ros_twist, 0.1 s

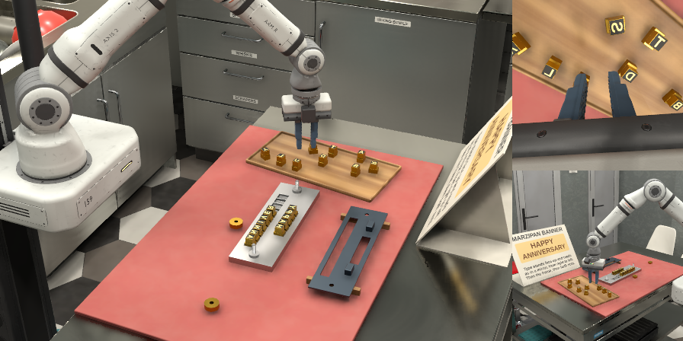R 511 378 948, 1 -1 -100, 87 49 0, 23. Base. Camera 1153 -1274 1982, -36 77 -53, 91 41 -2

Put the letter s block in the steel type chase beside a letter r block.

twist: {linear: {x: -0.009, y: 0.161, z: -0.032}, angular: {x: -0.05, y: 0.03, z: 0.37}}
gripper: {position: 0.023}
cmd_vel: {linear: {x: 0.000, y: 0.000}, angular: {z: 0.00}}
